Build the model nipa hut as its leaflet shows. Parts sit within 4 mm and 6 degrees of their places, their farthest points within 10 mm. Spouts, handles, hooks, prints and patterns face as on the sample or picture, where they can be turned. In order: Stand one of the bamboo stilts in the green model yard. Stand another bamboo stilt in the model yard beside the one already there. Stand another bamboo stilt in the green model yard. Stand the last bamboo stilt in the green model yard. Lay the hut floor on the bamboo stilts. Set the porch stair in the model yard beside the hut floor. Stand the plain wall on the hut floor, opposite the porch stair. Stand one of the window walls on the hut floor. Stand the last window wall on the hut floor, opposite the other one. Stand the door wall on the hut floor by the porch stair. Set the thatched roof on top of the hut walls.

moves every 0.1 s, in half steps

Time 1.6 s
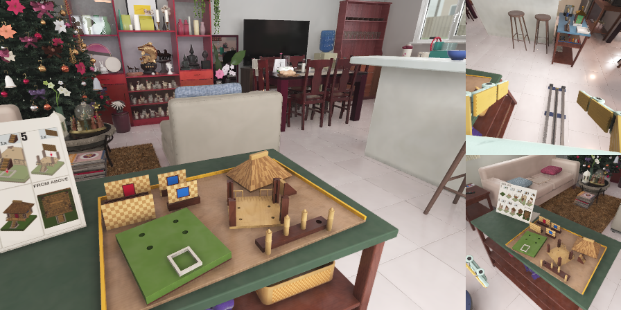C523 R586519269562571534545504411176e517343225

hold
B500498502
B500494508
B500488518
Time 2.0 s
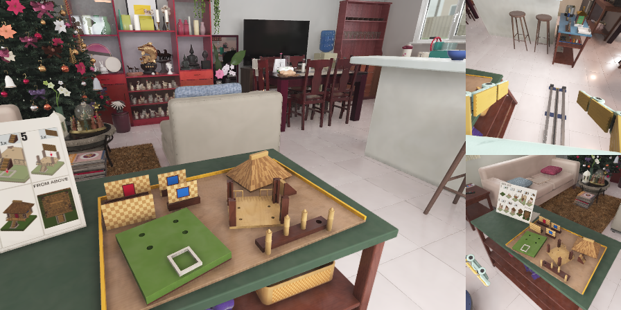C523 R586519271562570535546504411176e517343225

B500481527
B500473536
B499467544
B497460552
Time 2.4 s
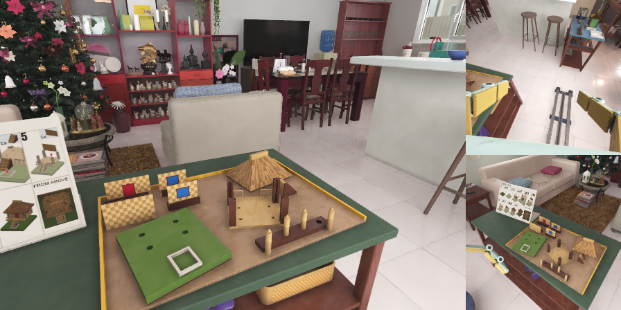C523 R583519289558570541555504417176e520343235

B495455559
B493448566
B490443572
B486439577
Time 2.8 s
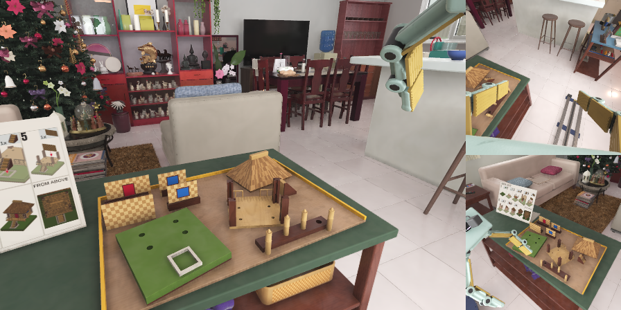C523 R577519318549571551570503428176e524343252

B482436580
B477433584
B472432587
B467433588
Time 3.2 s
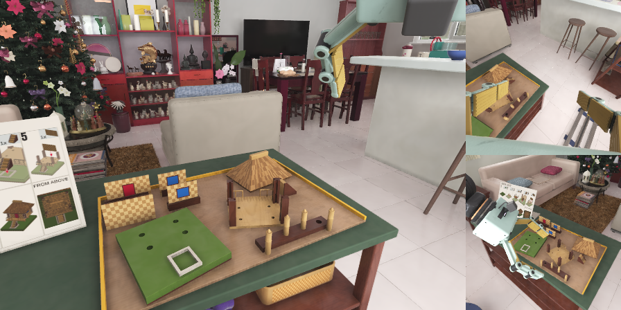C523 R566519346536571561585503447176e529343270

B463435587
B459438587
B457442585
B456447583
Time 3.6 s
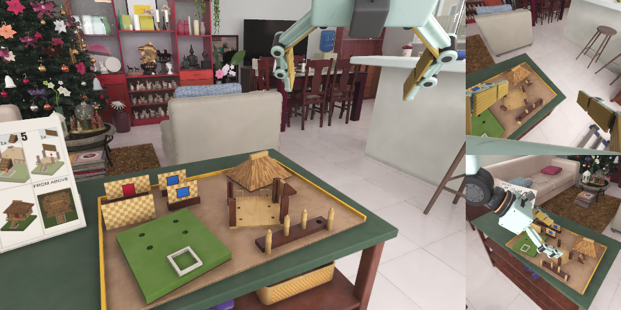C523 R553519364522571567594503466176e534343284

B455453579
B455459575
B457464570
B460470564
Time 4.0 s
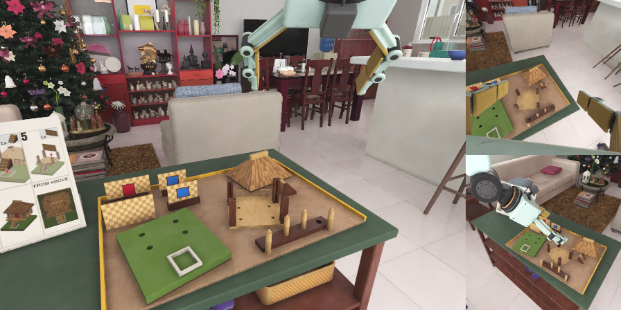C523 R537519374505571571599503490176e538343291

B463476557
B468481549
B473485541
B479489533
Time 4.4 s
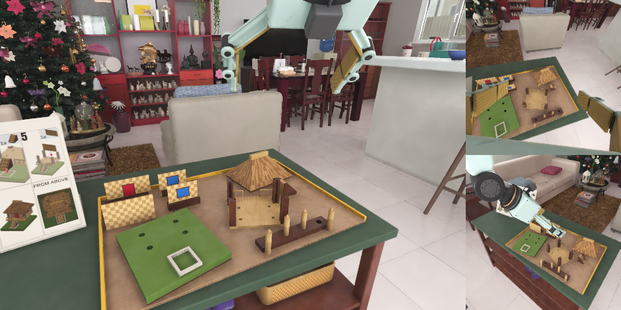C523 R528519374495571571600504503176e540343292

B485493524
B491496514
B496498506
hold
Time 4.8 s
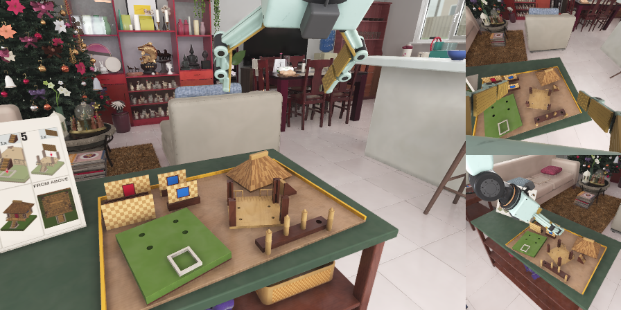C523 R525519374492571570600504508176e540343293

hold
hold
hold
R500500500500500500460
R506498504500504500460
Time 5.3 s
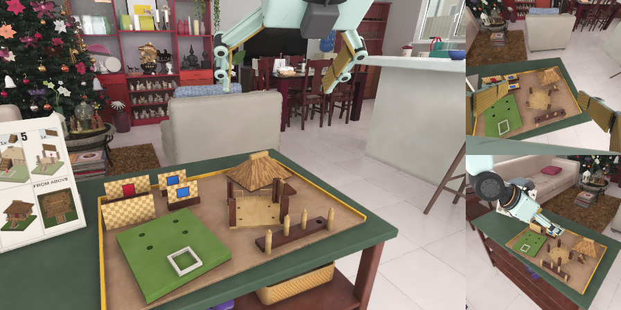C523 R525519373492571570600504508176e541343293

R515498507500510502460
R535496515500522502460
R560494523500534504460
R580494526499548508460
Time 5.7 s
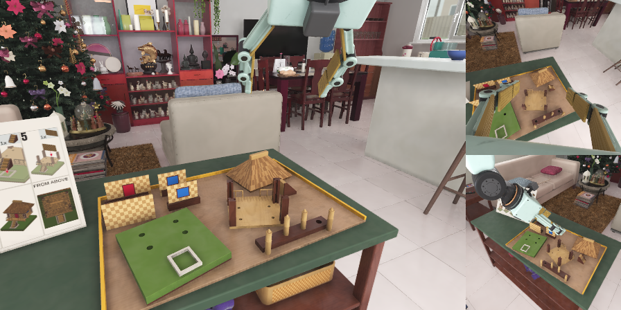C523 R532518376500571571600506494122e541343293

R592494523499560510460
R591496511499566512460
R584498501499566512460
R576500492499566514460
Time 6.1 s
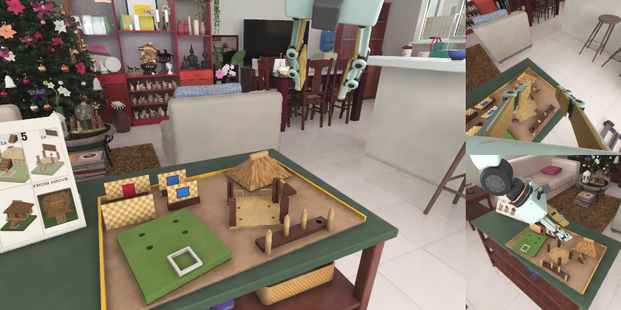C523 R550517379522573565587515454064e543343293

R563504485497566516466
R550508476497564518500
R538510473498564520500
R526512468498564522500
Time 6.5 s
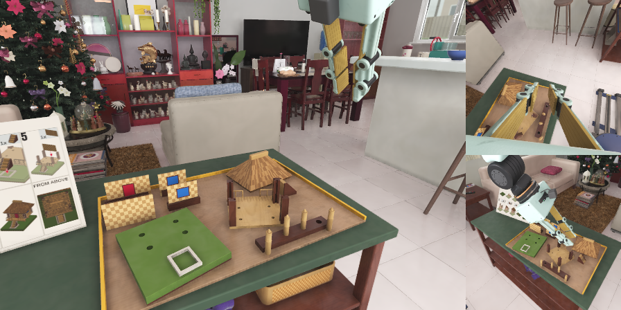C523 R561518376535577553561524424030e544342292

R514512469498562524500
R499514468498560526500
R488514471500560528500
R474514476500560530500
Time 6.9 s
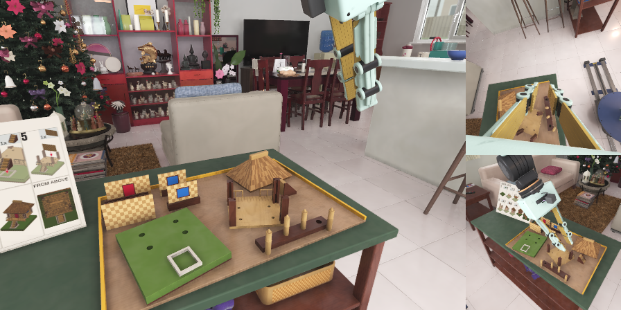C523 R562521369540584536518531407030e545342292

R462514479501558532500
R453510488501556534500
R443508493501556536500
R436504501503556538500
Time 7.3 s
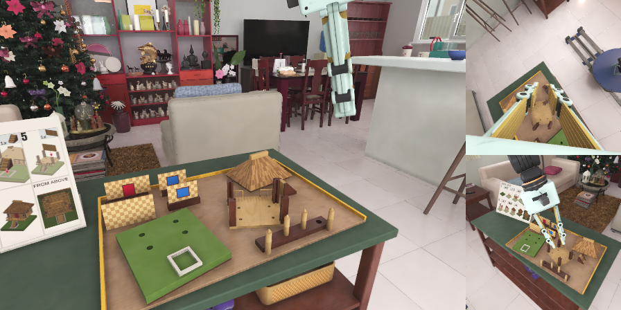C523 R553523365531593521467531411030e545342292

R429500510503556538500
R423494520503554540500
R420488530505554542500
R419482539507552542500
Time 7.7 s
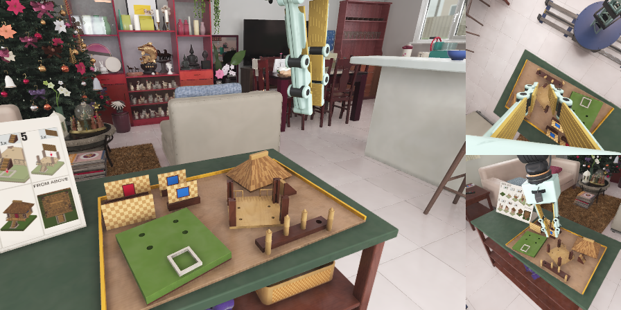C523 R537523369513598516428520433030e546342293

R421476542507550540500
R433476543507542534500
R449478536504534528500
R468486525504520520500
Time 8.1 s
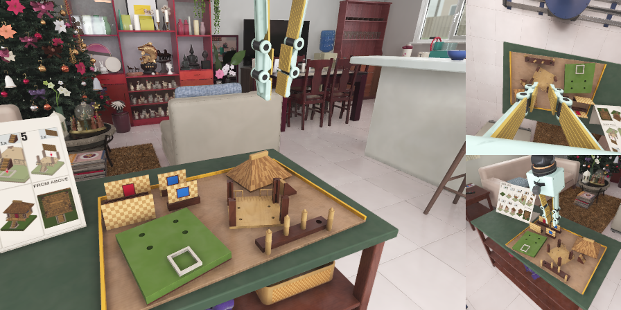C523 R523518377497598518408505460030e547342292

R485492513503510512500
hold
hold
R500500500
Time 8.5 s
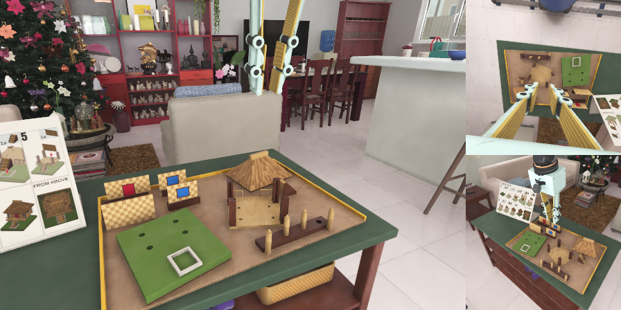C523 R522517379493598519407501464030e548342292

hold
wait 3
R500502500
R500510500e502510500
R500520500e502520500
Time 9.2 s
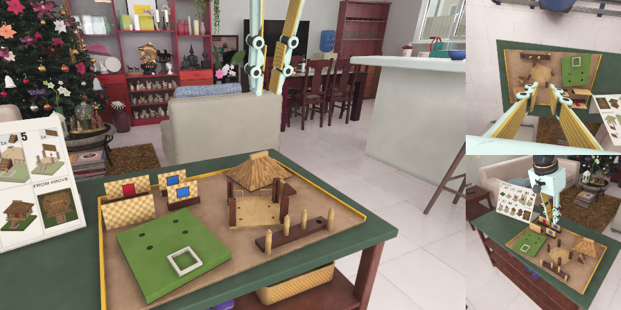C523 R521518379493598519407500464030e548342292

R500532500e502532500
R500540500e500538500
R500550500e500546504
R500554500e498548506
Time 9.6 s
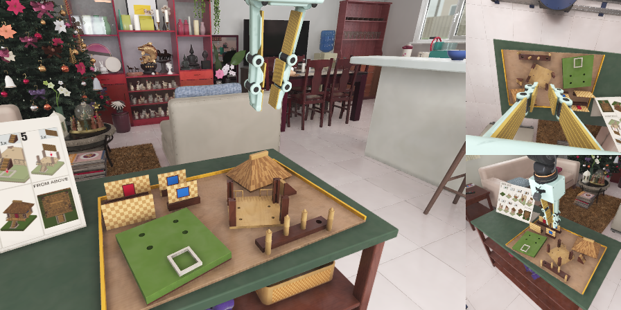C523 R521526379493598519407500464030e548350293

R500550500e500546504
R500544500e502544500
R500542500e502542498
R500544500e502544500
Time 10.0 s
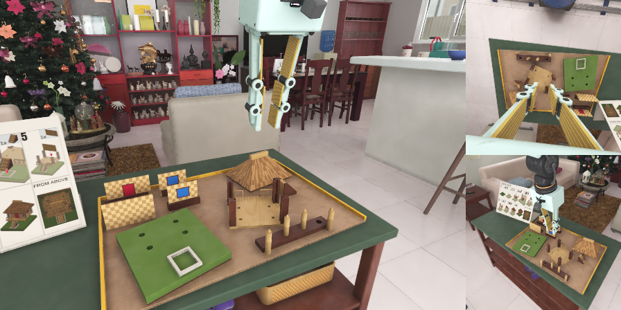C523 R522536379493598519407500464030e548359293

R500546500e500544500
R500546500e500544500
R500542500e502542498
R500544500e502544498
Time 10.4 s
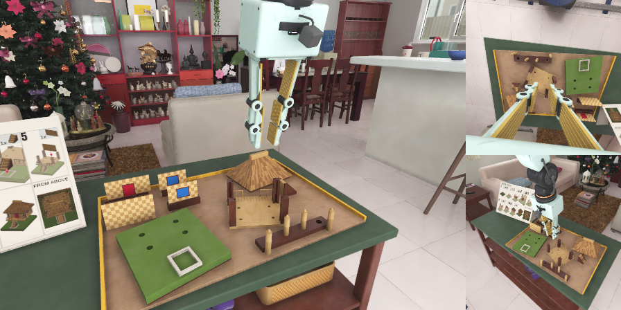C523 R522545379493598519407500464030e548369294

R500544500e502544498
R500546500e500546500
R500544500e500544500
R500544500e500544500
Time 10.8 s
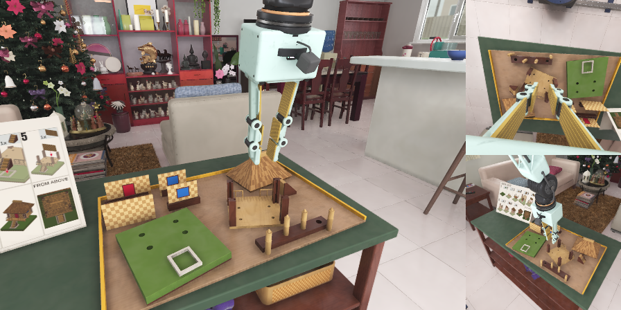C523 R522554379493598519407500464030e548378294

R500542500e502542498
R500542500e502544498
R500544500e502544500
R500546500e500544500
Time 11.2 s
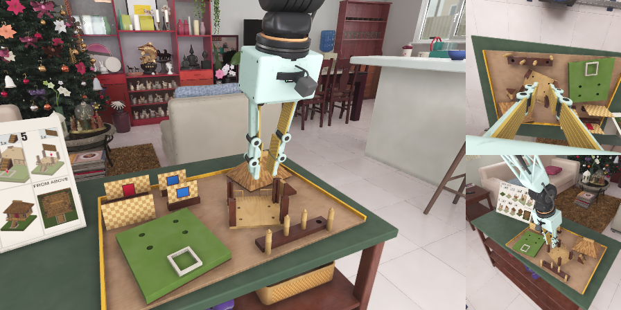C523 R522563379493598519407500464030e548387293

R500544500e500544500
R500540500e502542496
R498532500e503538492
R500520500e503526492
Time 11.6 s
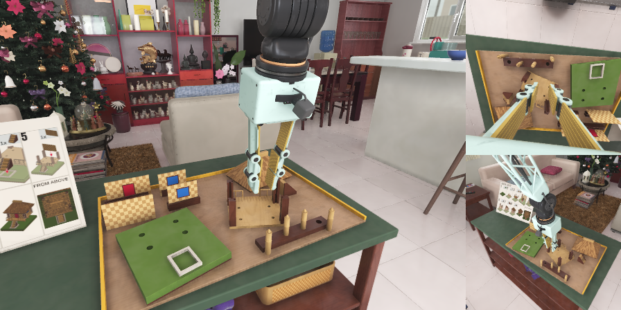C523 R521572379493598519407500464030e548396293

R500508500
hold
hold
hold
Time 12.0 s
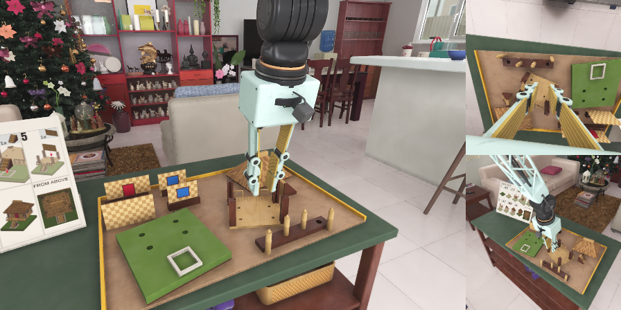C523 R521572379493598519407500464030e548397292

hold
R500492496500506500500
R501484490500512500500
R501486484502520500500
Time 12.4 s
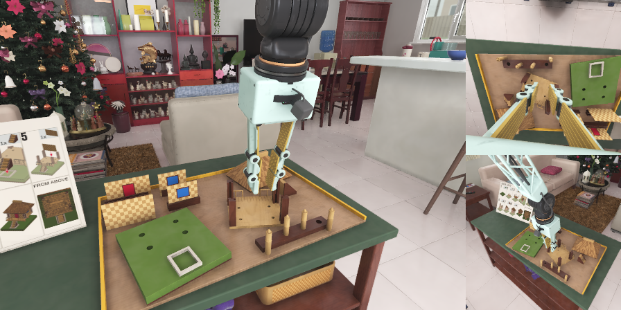C523 R522570378494598520405500469030e548396291

R502496480502526498500
R502500476502530498500
R502498476504532498500
R502500474504534498500
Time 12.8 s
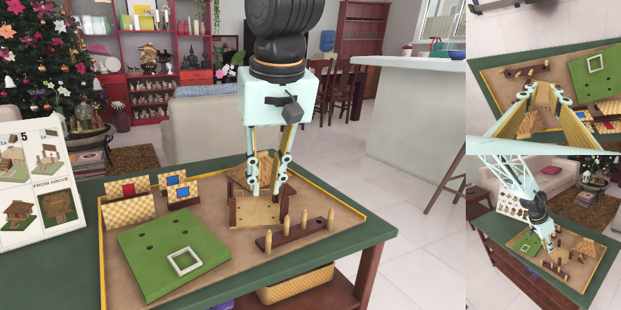C523 R522570373499597523401501488030e546394286

R502502472504536498500
R502500470504538500500
R504502470506540500500
R502508474506538500500
